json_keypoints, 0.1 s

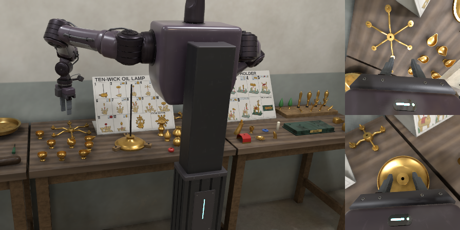R 478 -267 800, 59 -33 -74, -49 -87 0, 54. L 542 422 925, 0 0 -100, -91 -41 0, 48. Base. Camera -1140 498 1536, 88 -32 -35, -32 -94 6
{"right": {"points": [407.2, -228.1, 888.9, 496.0, -234.9, 800.3, 459.8, -299.8, 800.1]}, "left": {"points": [542.2, 422.6, 1044.5, 511.5, 408.5, 924.5, 573.0, 436.5, 924.5]}, "base": [0.0, 0.0, 0.000]}

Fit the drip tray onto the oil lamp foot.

{"right": {"points": [406.9, -228.3, 888.9, 487.7, -249.3, 800.2, 467.6, -285.4, 800.1]}, "left": {"points": [542.2, 422.5, 1044.4, 511.6, 408.4, 924.4, 573.1, 436.4, 924.4]}, "base": [0.1, 0.1, 0.000]}
